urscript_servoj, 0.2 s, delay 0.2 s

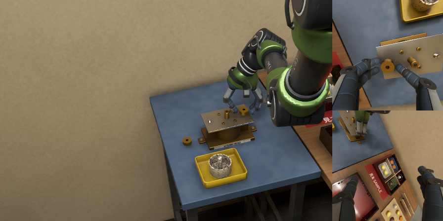R joints -26 19 100 20 -114 28, 584 69 311, 58 33 -75, 81 -11 58, 126, tips 0 -75 146, 12 74 147, -12 74 147. L joints 5 22 63 -39 -84 -90, 594 327 98, 1 -3 -100, -1 100 -3, 35, tips 0 27 146, 12 -25 147, -12 -25 147. Torso joints 833. Base. Camera -458 370 965, 76 15 -63, 10 -99 -11
servoj([-0.4534, 0.3372, 1.7516, 0.3554, -1.9874, 0.4925]) # right
rq_move(0) # right
set_thumb([0.000, -0.075, 0.146]) # right
set_index([0.012, 0.074, 0.147]) # right
set_middle([-0.012, 0.074, 0.147]) # right
servoj([0.0808, 0.3816, 1.1065, -0.6727, -1.4579, -1.5670]) # left
rq_move(185) # left
set_thumb([0.000, 0.027, 0.146]) # left
set_index([0.012, -0.025, 0.147]) # left
set_middle([-0.012, -0.025, 0.147]) # left
set_torso([0.833])
set_base([0.000, 0.000, 0.0000])

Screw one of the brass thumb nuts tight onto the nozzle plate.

servoj([-0.4541, 0.3363, 1.7534, 0.3554, -1.9880, 0.4931]) # right
servoj([0.1285, 0.6122, 0.7288, -0.4053, -1.8772, -0.6627]) # left
set_thumb([0.000, 0.026, 0.146]) # left
set_index([0.012, -0.025, 0.146]) # left
set_middle([-0.012, -0.025, 0.146]) # left
